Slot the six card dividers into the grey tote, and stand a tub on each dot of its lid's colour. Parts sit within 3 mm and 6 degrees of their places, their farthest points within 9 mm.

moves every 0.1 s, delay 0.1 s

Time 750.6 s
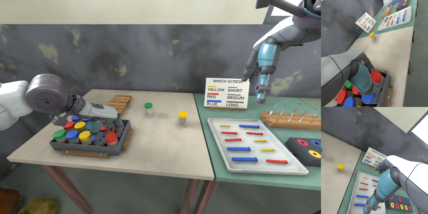C533 R564540334500600500532500595119t521486652i530630654m506630655e645522246 L446597340500600500423500436023t521473653i523415655m509445579e327546266

hold
Lt502490498i501509498
L500500500500499500500t499500500i500501500
Lt500501500i500499500
hold
Lt500501500i500499500
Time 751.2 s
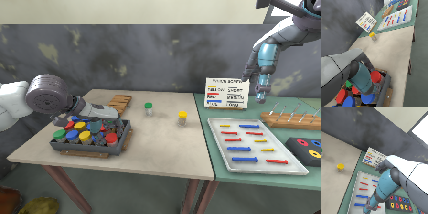C533 R564540334500600500532500595119t521486652i530630654m506630655e645522246 L446598340500600500424500435026t521475653i523413655m509445579e327546266

hold
Lt500505500i499495500m500500501
L500499500t501508500i499489499m500501506
L500489500t500508500i499489500m500502509
L501479503t500504500m500501509
L507475513t500501500i500498500m500500507
L514478526t500499500
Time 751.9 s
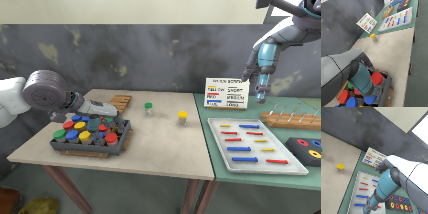C533 R564540334500600500532500595119t521486652i530630654m506630655e645522246 L446593341500600500424500435039t521484653i521401655m509447588e327546267

L520487537m500499503
Re501500500 L523496544e522481543
L525502547e524485544
L525505546
L525504546
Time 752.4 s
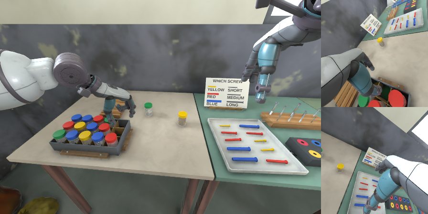C533 R564540334501600500532500595119t521486652i530630654m506630655e644522246 L456587360500600499424499435039t521483653i521401655m509446593e337536286

L524504547
L524504547e530492536
L524504547501500500500
L524504547
L523504545
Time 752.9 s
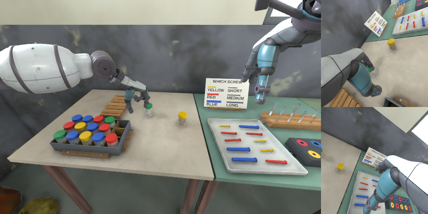C533 R564541334501600500532500595119t521486652i530630654m506630655e645522246 L470590385500600499423499436039t521483653i521401655m509446593e353531307

L520503537
L514503527
L506502514501500500500
L501501505
hold
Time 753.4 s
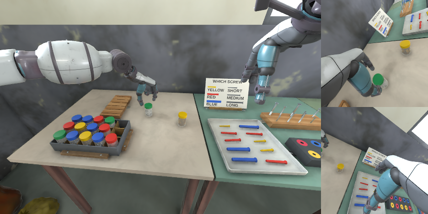C533 R564541334501600500532500595119t521486652i530630654m506630655e644522246 L479591402500600499423499436039t521483653i521401655m509446593e366528319

hold
L500513501t500498500i500502500e499509501
L501524502t500495500i500505500
L500523502
L500511501t500496500i500505500
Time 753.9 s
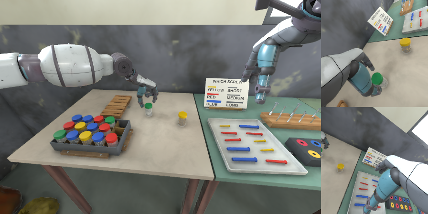C533 R564540334500600500532500595119t521486652i530630654m506630655e645522246 L479595402500600500423500436036t521481653i521403655m509446593e367530319

Lt500496500i500505500
Lt500496500i500505500
L500500500t500496500i500505500
Lt501496500i501505500
Lt501496500i501505500
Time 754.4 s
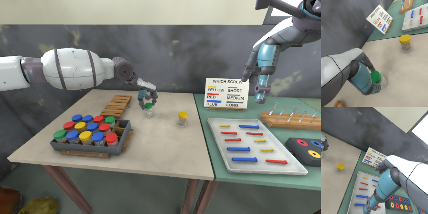C533 R564540334500600500532500595119t521486652i530630654m506630655e645522246 L479598403500600500423500436026t521475653i522411655m509446593e367531320

Lt500499500i500501500
Lt500493499i500507499m500500499
L500499500t501486497i502514497m500501496
L500489500t502481495i503519495
L499478498m500500496
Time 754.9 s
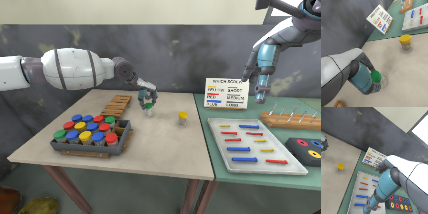C533 R564540334500600500532500595119t521486652i530630654m506630655e645522246 L479598403500600500423500436023t521473653i522414655m509446591e367531319

L494471490t501480496i502519495m500500496
L487471479m500500496
L479477467m500500496e472501476
L473484459
L470489455t502480496m500500496
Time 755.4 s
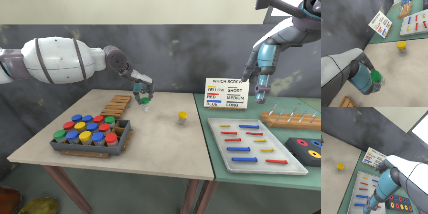C533 R564540334500600500532500595119t521486652i530630654m506630655e644522246 L474585394500600500423500436022t521472653i522414655m509446585e359528313

L471489454
L471489454m500499497
L471489455
L471490455
L472491456m500499498
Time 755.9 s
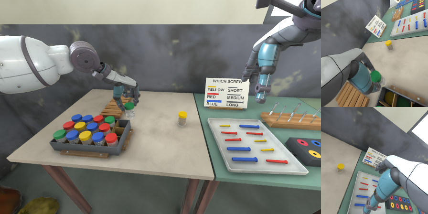C533 R564540334500600500532500595119t521486652i530630654m506630655e645522246 L458579370500600501423501436022t521472653i522414655m509445580e341532293

L476494463
L482496473
L491499486
L498500495
hold
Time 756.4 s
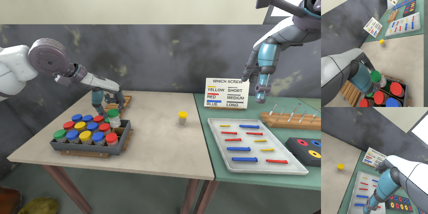C533 R564540334500600500532500595119t521486652i530630654m506630655e645522246 L448577354500600501423501436023t521472653i522414655m509444578e332539277

hold
L499510501
L499521501
L500530501
L500533500
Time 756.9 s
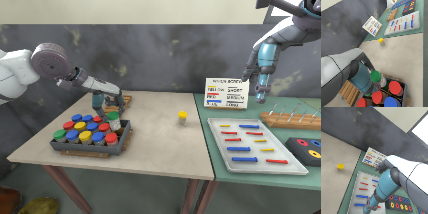C533 R564540334500600500532500595119t521486652i530630654m506630655e645522246 L447581354500600500423500436023t521472653i522414655m509444578e331539276

L500532499
L500528499
L500518500
L500511500
L500505500
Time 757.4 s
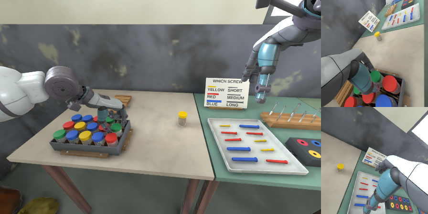C533 R564540334500600500532500595119t521486652i530630654m506630655e645522246 L448596354500600499423500436023t521472653i522414655m509444578e331541276

L500503500
L500502500
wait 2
Lt501490498i501510498
L500501500500499500500t501500500i500501500
Lt500501500i500499500
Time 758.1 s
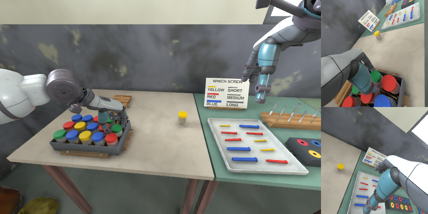C533 R564540334500600500532500595119t521486652i530630654m506630655e645522246 L448598354500600500423500436023t521473653i522414655m509444578e331542276

hold
Lt500501500i500499500
Li500499500
Lt500504500i499495500m500500501
L500498500t500508500i499491500m500501506
L500489500i499490500m500501507
L502479501i500494500m500500507
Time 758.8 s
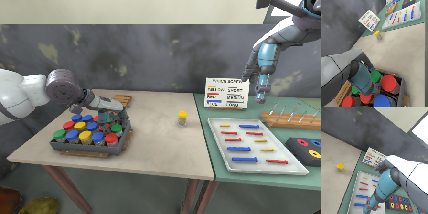C533 R564540334500600500532500595119t521486652i530630654m506630655e645522246 L448598354500600500424500435032t521478653i522407655m509445580e331542276

L514475505t501502500m500500507
L528476510m500500507e515485530
L540486514e523484541
L548497516m500500503
L550501518
